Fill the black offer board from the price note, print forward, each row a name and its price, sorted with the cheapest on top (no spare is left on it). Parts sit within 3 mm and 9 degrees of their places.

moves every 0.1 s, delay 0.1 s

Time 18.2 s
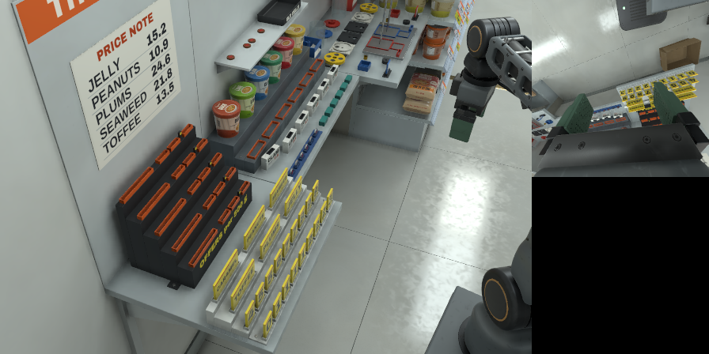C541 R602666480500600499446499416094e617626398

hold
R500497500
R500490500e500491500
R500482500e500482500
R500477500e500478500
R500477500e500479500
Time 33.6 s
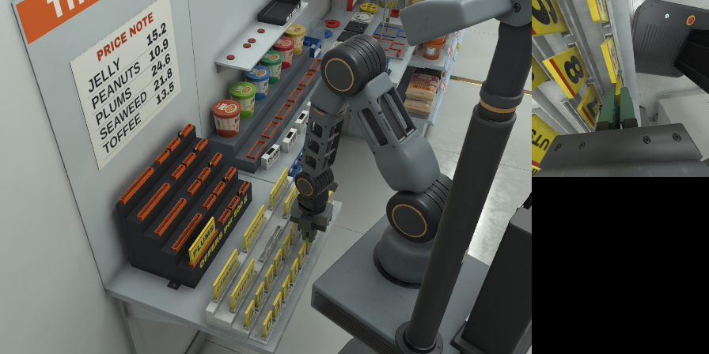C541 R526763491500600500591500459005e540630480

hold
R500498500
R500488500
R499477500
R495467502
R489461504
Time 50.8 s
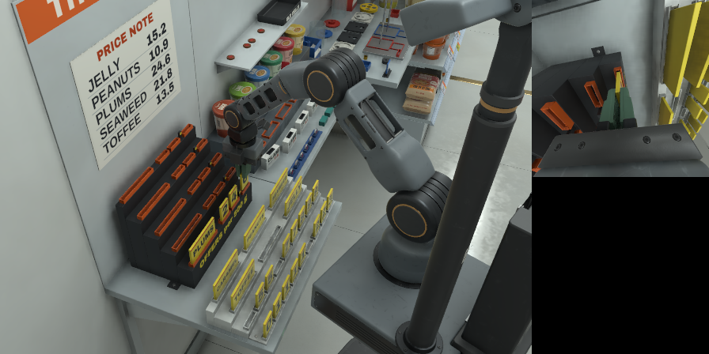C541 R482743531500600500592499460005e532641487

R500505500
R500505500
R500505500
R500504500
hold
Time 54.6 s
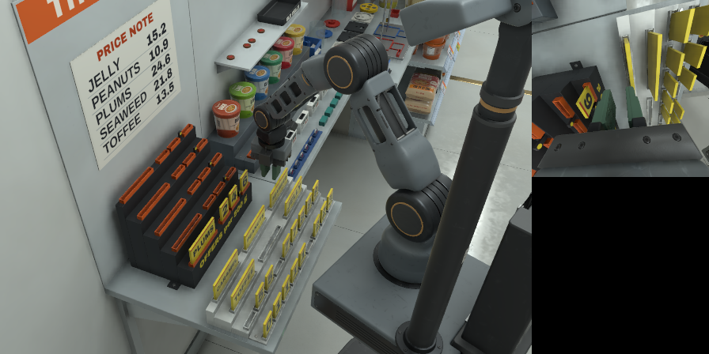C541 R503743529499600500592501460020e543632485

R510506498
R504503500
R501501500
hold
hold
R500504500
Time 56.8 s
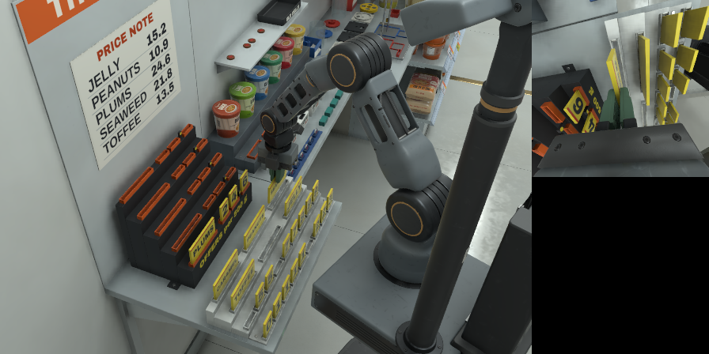C541 R504743527500600500592501460005e543631484

R464484469
R463484467
R463485466
R463486466499500500500
R463486467
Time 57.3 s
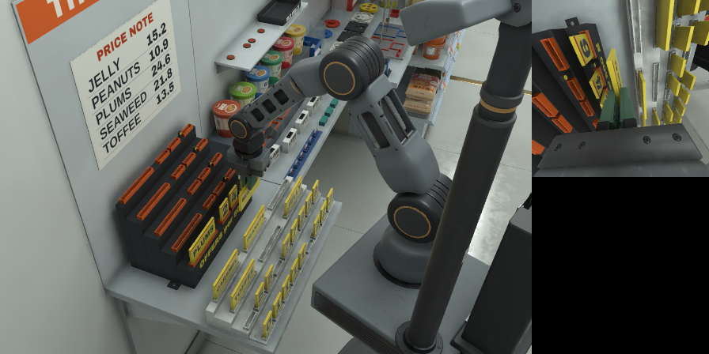C541 R483734507500600501592500460005e536628471

R463487467
R462488467
R461491468
R461495469
R463501472
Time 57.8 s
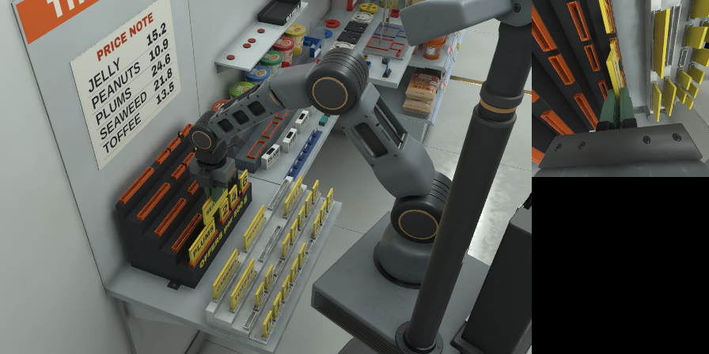C541 R464728490501600500592499460005e530631465

R466507478
R475513487
R486515495
R495509500
hold
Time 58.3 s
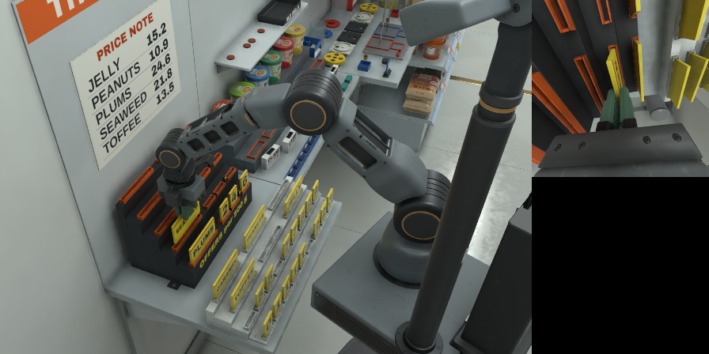C541 R449733480501600500592499460005e519640462

R500500500
R500500500
hold
R500502500
R500504499
R500505499500500501500
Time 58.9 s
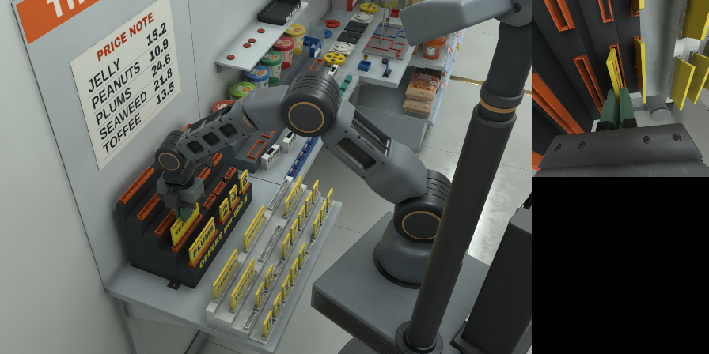C541 R449734480500600500592500460005e519640462

R501506499
R501506500
R500506500
R500505500
R500503500
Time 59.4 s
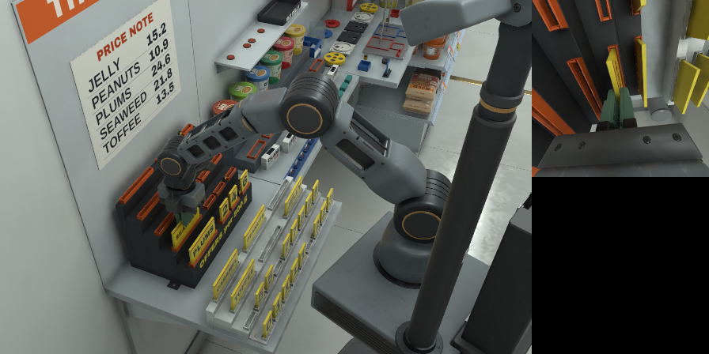C541 R449737479500600500592500460005e518641462

hold
hold
R500501500500500500510
R500501500500500500508
hold
hold
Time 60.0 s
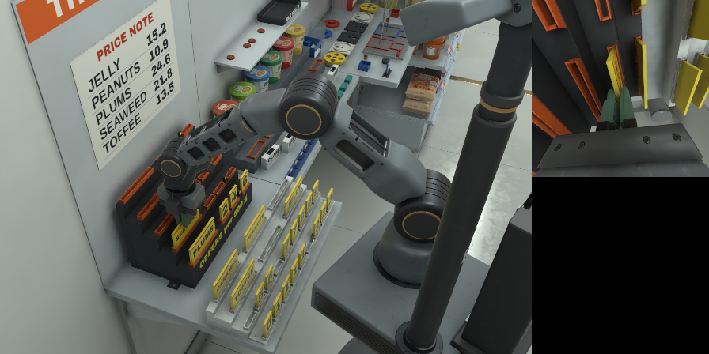C541 R449737479500600500592500460005e518641462

hold
hold
R500495501500500500507
R500484501
R506479501
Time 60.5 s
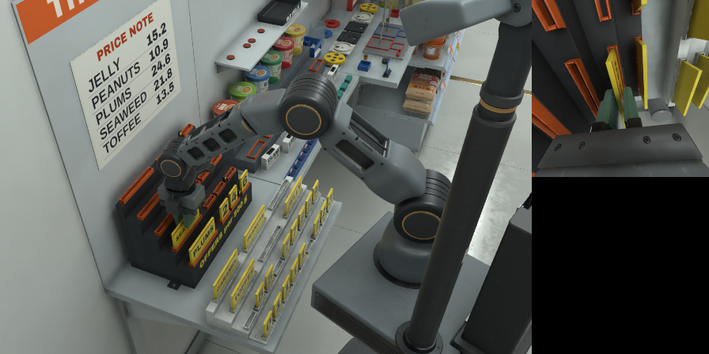C541 R449737479500600500592500460013e518641462

R521485505
R535495509
R544502512
R548508512
R549511513
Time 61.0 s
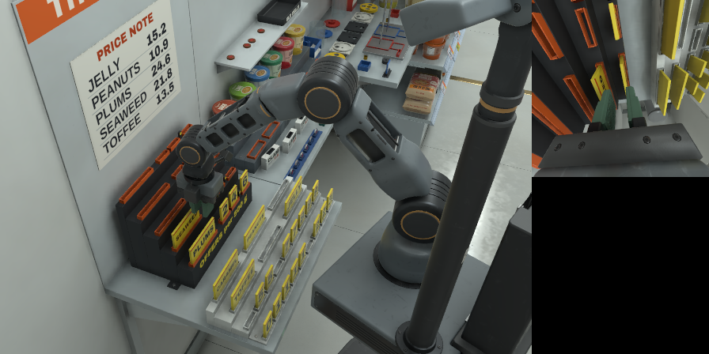C541 R463731483499600500592501460020e528631462

R548512513
R548512513
R548513513
R548514514
R548514514
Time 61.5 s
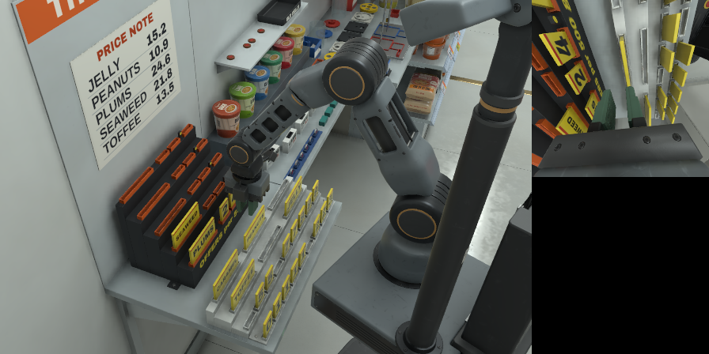C541 R489738491499600500592501460020e539624466

R548514513
R547515513
R547517513500501499500
R545519512
R542520510
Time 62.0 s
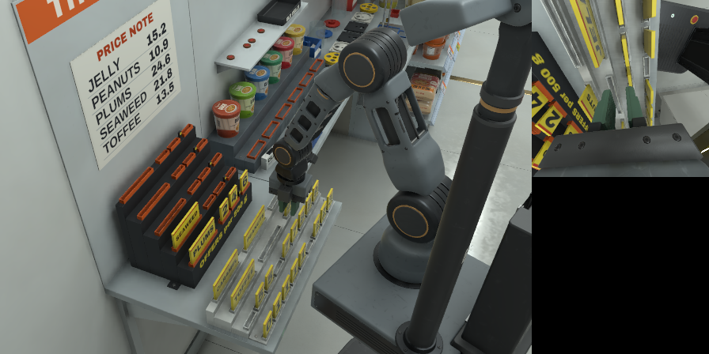C541 R515746499499600500591500459020e547623472

R535520509
R523519506
R513515503
R505507502
hold
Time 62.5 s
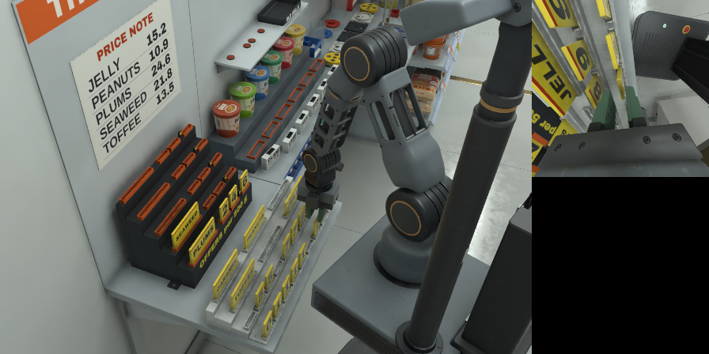C541 R531756503500600500591500459020e549627482

R500500500
hold
R500503500
R500509501500499500500
R500514501500499500493
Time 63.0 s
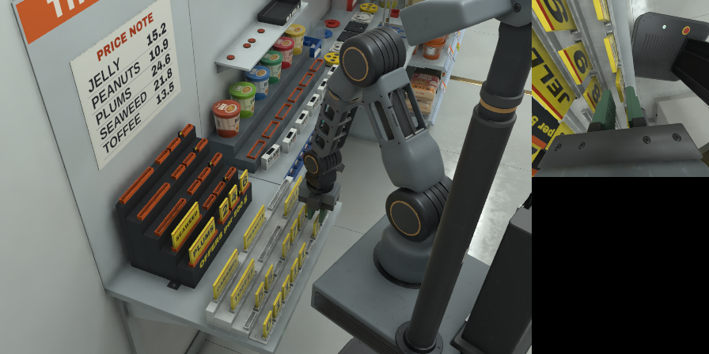C541 R531757504500600500591500459020e548627483

R500513500
R500509500
R500504500
R500501500
hold
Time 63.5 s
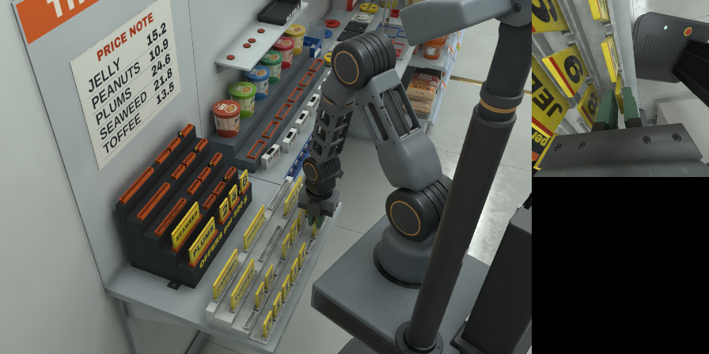C541 R531763504500600500592500460013e545631487

R500500500500500500487
hold
hold
hold
R500495500
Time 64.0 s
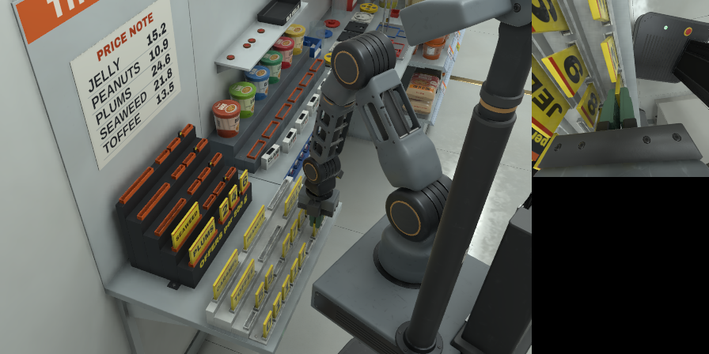C541 R531763504500600500592500460005e545631487

R500485500
R498474500
R493465501
R485460503
R474459503
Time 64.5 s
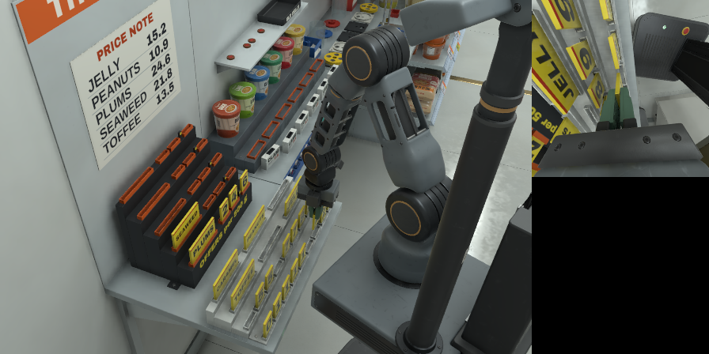C541 R530752504500600500592500460005e551624479

R464462503
R456469503
R452476502
R449482501
R447487501
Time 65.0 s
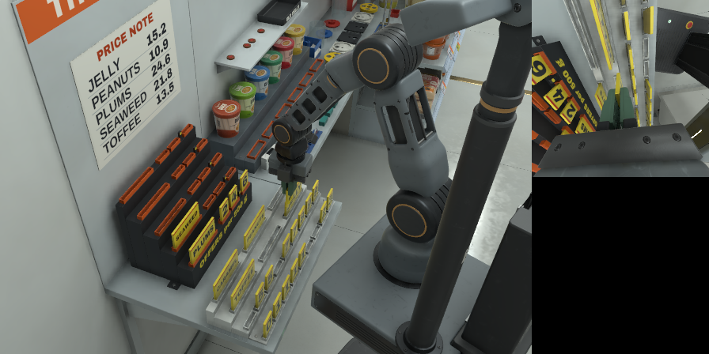C541 R510733505500600500592500460005e552620469

R446491502
R446494502
R446497502
R447499502
R450503503
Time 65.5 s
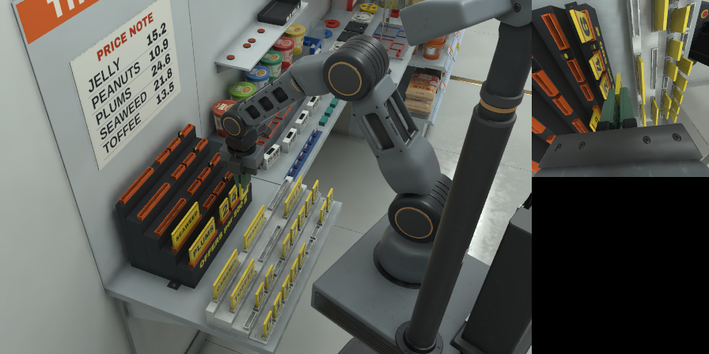C541 R480729505501600500592499460005e538627470

R458507504
R470511504
R483511504
R493506502
hold
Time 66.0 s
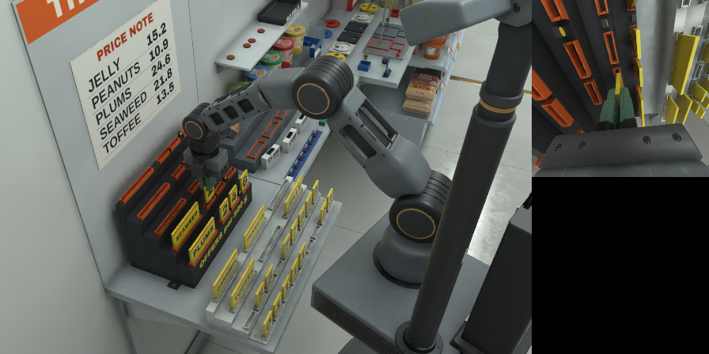C541 R460733506500600500592500460005e525639473

hold
hold
R501501501
R501503501
R501505501
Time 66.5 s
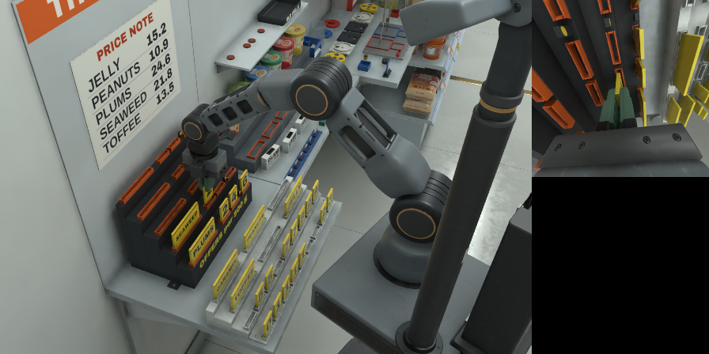C541 R460733506500600500592500460005e525639473

R501506500
R500506500
R500505500
R500505500
R500505500
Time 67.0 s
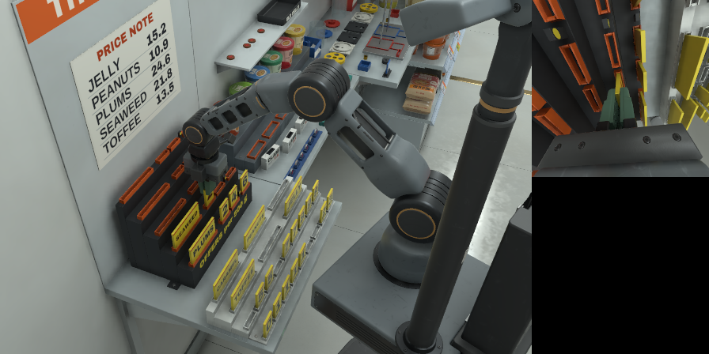C541 R460736506500600500592500460005e524640474

R500503500
hold
hold
R500500500500500500510
R500500500500500500508
hold
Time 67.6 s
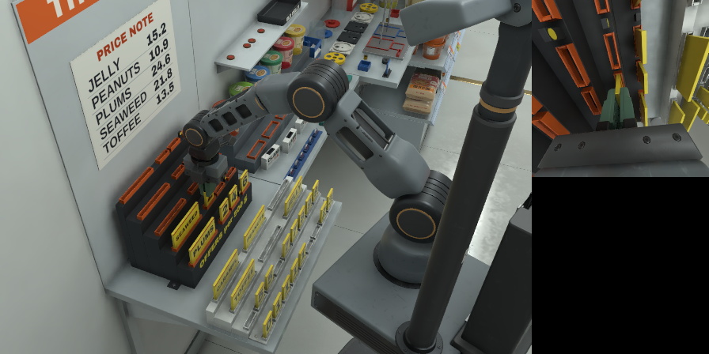C541 R460737506500600500592500460008e523641474

hold
R500497500500500500505
R500487500
R504479498
R517484491
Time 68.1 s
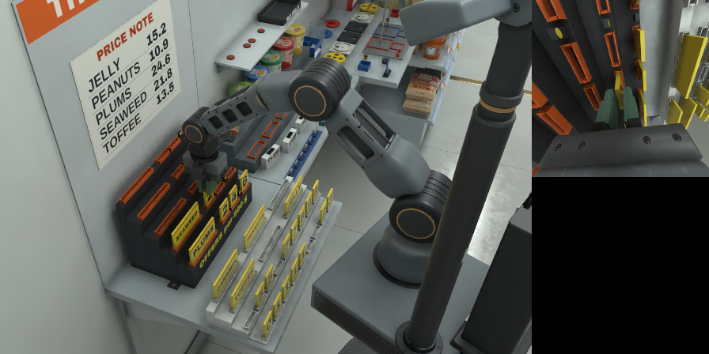C541 R461734506500600500592500460015e524640474

R532495484
R541505479
R546512477
R547516477
R547517477
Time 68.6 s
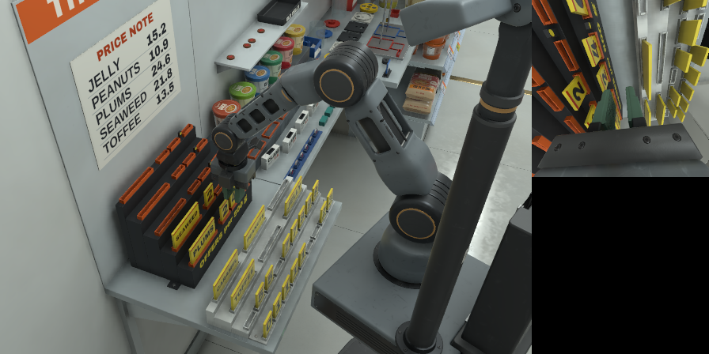C541 R481735497500600500592500460020e535628469

R547518477
R547519477
R546521477
R545523478
R541523480
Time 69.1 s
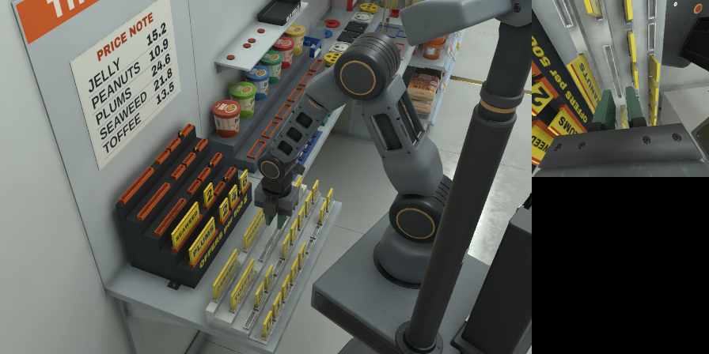C541 R507745485500600500592500460020e543622465

R534523482
R524522487
R513519493
R505510497
R502503499
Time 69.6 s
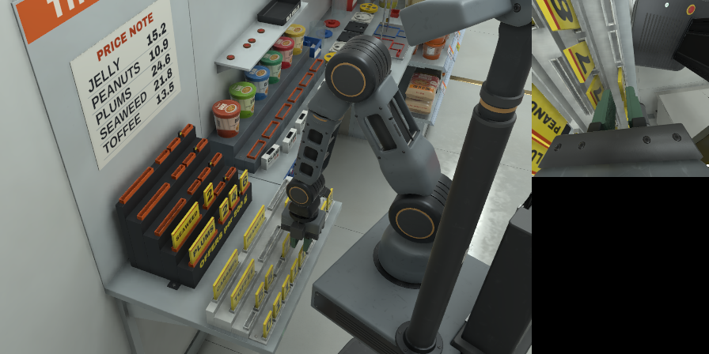C541 R521757478500600500592500460020e540625467

hold
hold
R500507501
R500513501500501500493
R500514501
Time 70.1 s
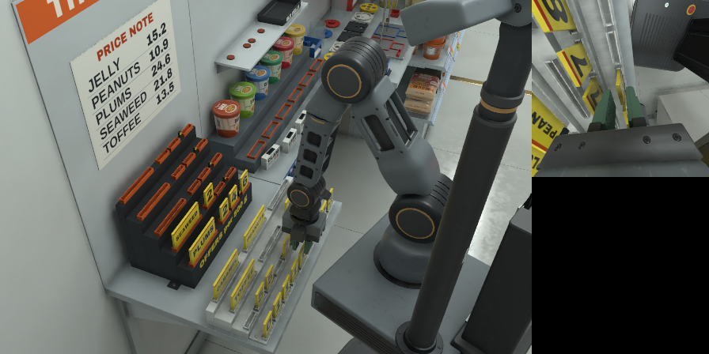C541 R521759478500600500592500460020e538626468

R500510500
R500505500
hold
hold
R500500500500500500487
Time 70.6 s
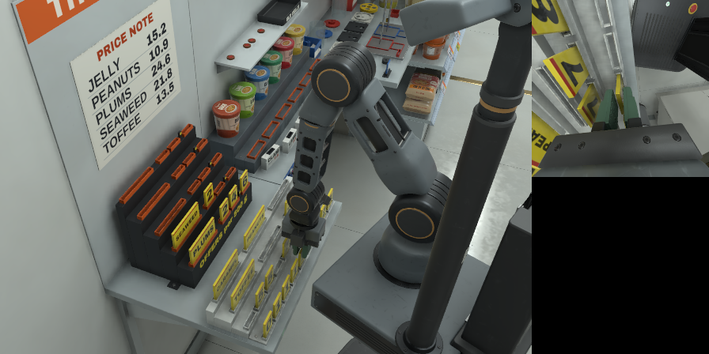C541 R521763478500600500591500459013e534630471

hold
hold
hold
R500498500
R500488500
R499477501
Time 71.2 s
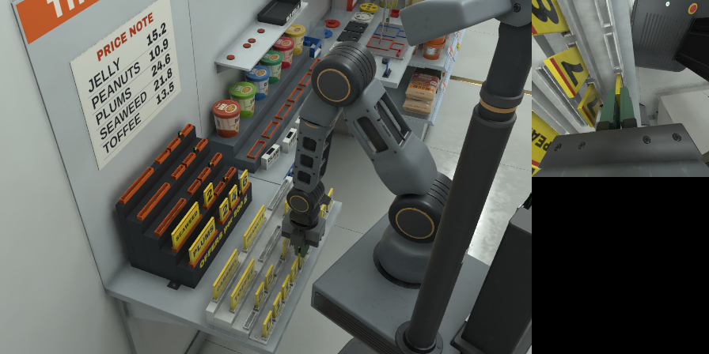C541 R521763478500600500591500459005e534629471

R496468503
R491462506
R482460513
R475461519
R469466525
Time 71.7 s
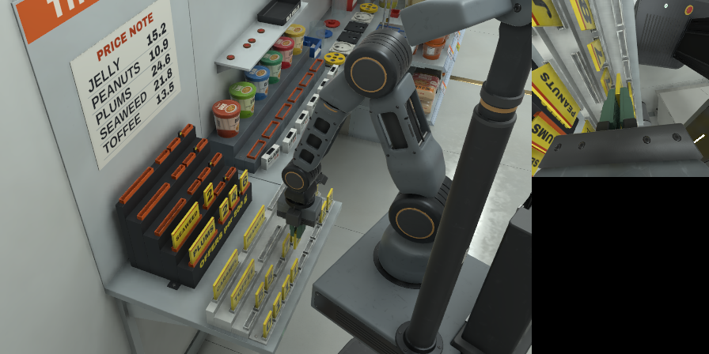C541 R516745481500600500591500459005e549619463

R465473528
R462480531
R460486532
R460490533
R460493534
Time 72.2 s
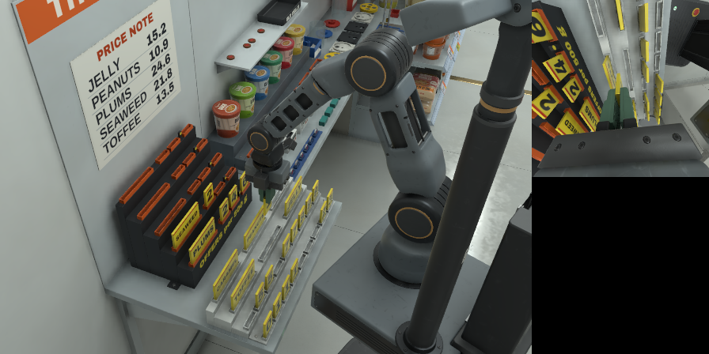C541 R496731496500600500591500459005e547621465

R459495534
R459498533
R462502531
R466506528
R474509520
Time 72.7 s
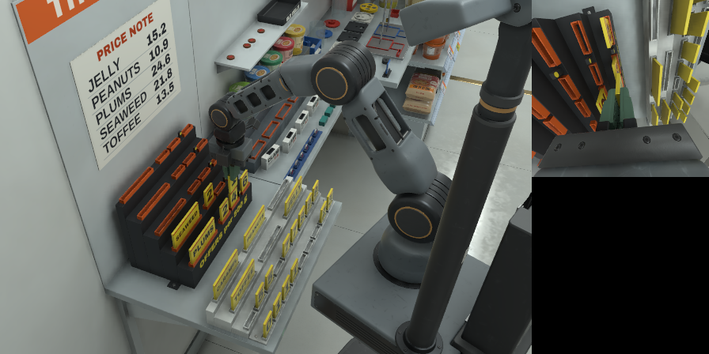C541 R474729514501600499591499459005e533632475

R483511512
R492507506
hold
R500500500
hold
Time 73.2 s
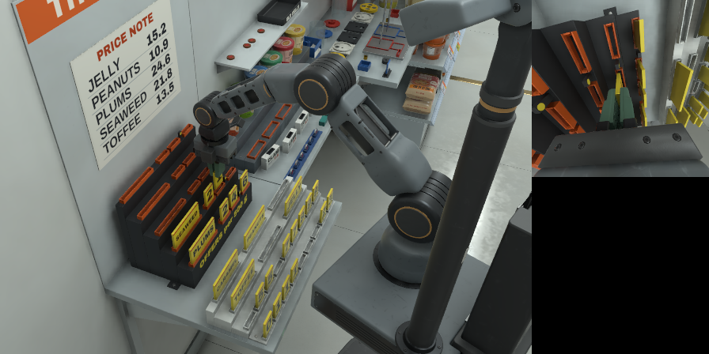C541 R466733520500600500591500459005e527640480

R500501499500499500500
R500502499
R500504499
R500505499
R500506499
